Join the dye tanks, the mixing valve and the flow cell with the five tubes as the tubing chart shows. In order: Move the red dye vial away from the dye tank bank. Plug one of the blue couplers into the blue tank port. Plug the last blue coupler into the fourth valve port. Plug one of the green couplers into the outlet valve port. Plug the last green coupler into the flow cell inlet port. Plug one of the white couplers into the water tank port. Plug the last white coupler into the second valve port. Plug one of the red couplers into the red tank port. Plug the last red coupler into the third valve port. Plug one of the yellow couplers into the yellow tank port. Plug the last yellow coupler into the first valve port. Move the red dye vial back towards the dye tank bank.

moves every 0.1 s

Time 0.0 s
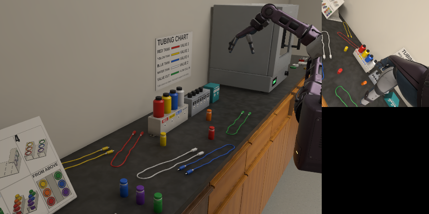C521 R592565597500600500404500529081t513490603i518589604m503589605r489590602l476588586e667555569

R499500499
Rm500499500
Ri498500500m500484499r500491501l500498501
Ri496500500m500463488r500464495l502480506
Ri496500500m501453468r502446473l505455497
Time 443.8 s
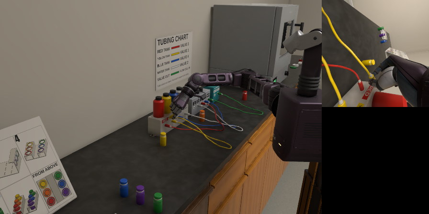C521 R519639586452587513469497405002t513530604i514550606m506538553r492536547l482535543e609600607

B492490485
B495490487
B491479473
B485466456
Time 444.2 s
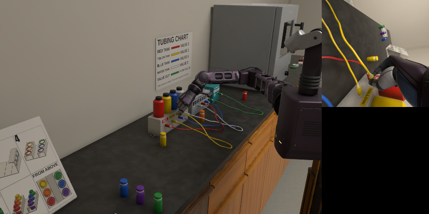C521 R524639593453587516465498406002t513530604i514550606m506538553r492536547l482535543e620600614

B480458444
B478455441
B479457443
B484464453
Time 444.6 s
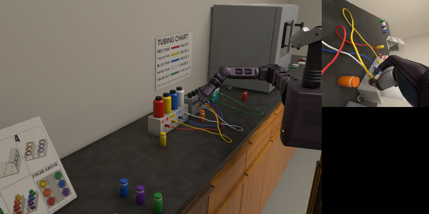C521 R558640631456587523449497414002t513530604i514550606m506538553r492536547l482535543e651600632

B489476467
B495489485
hold
hold
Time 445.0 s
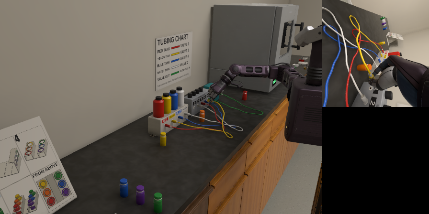C521 R569639641457587526444497417002t513530604i514550606m506538553r492536547l482535543e663600637

hold
hold
hold
hold
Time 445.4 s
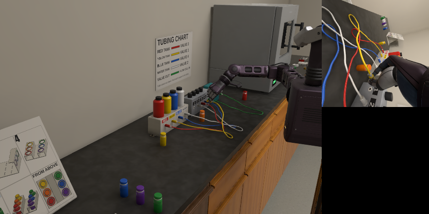C521 R569639641457587526444497417002t513530604i514550606m506538553r492536547l482535543e663600637

hold
hold
R495509499t503517494
R489518499501501501500
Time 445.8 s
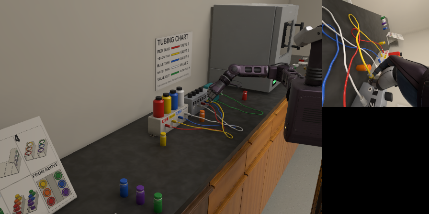C521 R569639641458587526444497417002t513530604i514550606m506538553r492536547l482535543e662601637

R481526501501502502500
R476527503
R477522506
R481514507501500501500
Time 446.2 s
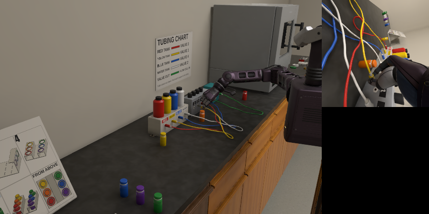C521 R560650642457586527442497418002t515530604i514550606m506538553r492536547l482535543e654603638

R489505505t500516494i502482493
hold
R500499499
hold
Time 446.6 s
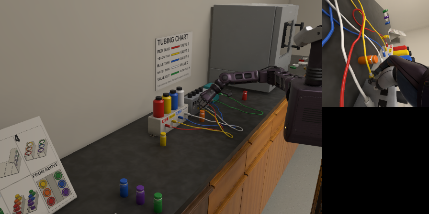C521 R557652644456585528443497418001t515530604i513550606m506538553r492536547l482535543e651604638

hold
hold
hold
R500500500500499500500
R499500501500497501500
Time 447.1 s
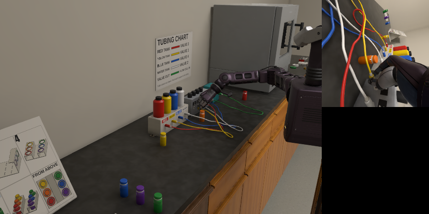C521 R557652644456585527443497418001t515530604i513550606m506538553r492536547l482535543e651604638

R498500501500496501500
R498499501500495501500
R497499501500496500500t499516494
R498499501500496500500
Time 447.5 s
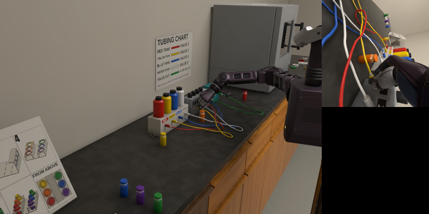C521 R556652645453585525448496415001t515530604i513550606m506538553r492536547l482535543e650605638

R498500501500496500500
R498500501500496501500
R497500502500496501500
R496499502501497500500
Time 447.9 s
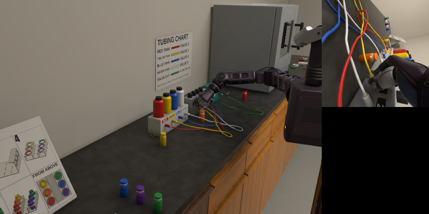C521 R555652646451585522453496412001t514530604i513550606m506538553r492536547l482535543e648606638

R495499502501498500500
R495499502t499516494
R496500502
hold
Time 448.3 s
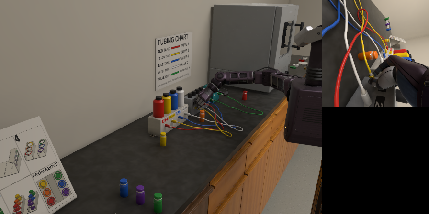C521 R554652647451584522454496411001t514530604i513550606m506538553r492536547l482535543e645606637

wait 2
R497500501
R496500502
R495500502
R495500503
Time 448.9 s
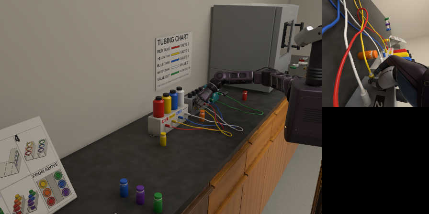C521 R553652647451585522454496411001t515530604i513550606m506538553r492536547l482535543e644606637

Rt497516494
hold
hold
R498500500t498508497i502490497
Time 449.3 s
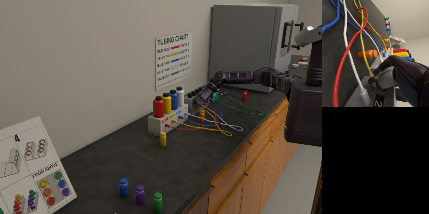C521 R553652648451585522454496411001t515531604i513550606m506538553r492536547l482535543e644607637

R499500499t501500500i500499500
Rt500498500i500502500
Rt500496500i499504500
Rt498490500i499510499m500500502r500500501l500500501
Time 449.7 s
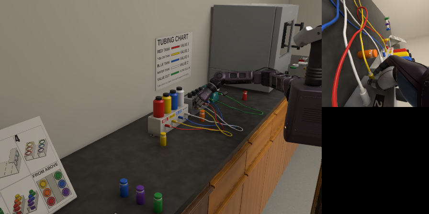C521 R553652648451584522454496411006t515527604i513554606m506538553r492536547l482535543e644606637

R501498498t498489500i500510499m500497504r500499504l501498504
R502491498t498492500i500506499m500500504r500499503l500499503
R503484497m500500505r500499505l501498504
R505481496i500499500m500500505r500499504l500499503
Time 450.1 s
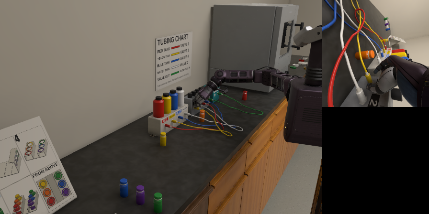C521 R553648647451584522454496411019t513518604i513561605m506537558r492534552l482533547e645605638

R507484494m500500505r500499504l500499503
R505489496r500500502
hold
Rr500500501l501500501
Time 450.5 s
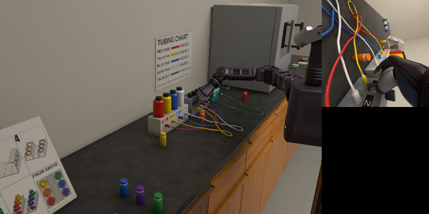C521 R555645647451584522454496411019t513518604i513561605m506537562r492534555l482533549e647604638

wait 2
Ri500501500m500500501
Rt499494501i501508502m499500510
Rt499484501i502518501m498508527
Rt500476500i504522500m497536540
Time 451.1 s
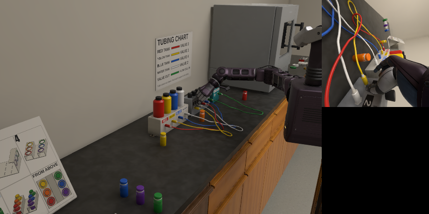C521 R555645646451584522454496411028t513512605i513569607m505537573r492534556l482533550e647604638

Rt500477498i506520498m500549533
Rm501539516
Rm503524502
Rm501510499
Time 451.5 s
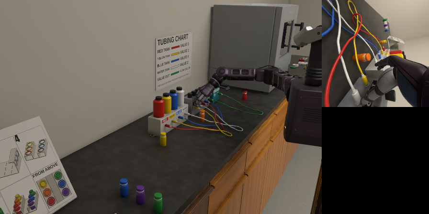C521 R555645646451584522454496411081t513490603i519587605m505584606r492534556l482533550e647604638

hold
Ri501502499
Rt500502501i501500500m500499500
Rt500516501i501489500m500488500
